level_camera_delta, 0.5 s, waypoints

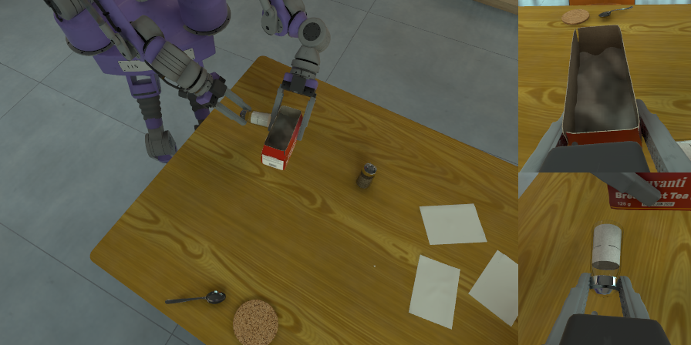R -58 787 608, 68 73 -10, -31 16 -94, 32. L 51 747 523, -29 60 -75, -93 0 36, 65. Camera 1608, -2 88 48, 100 2 0

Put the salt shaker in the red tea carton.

R493477500528532492494 L500500500500502501494
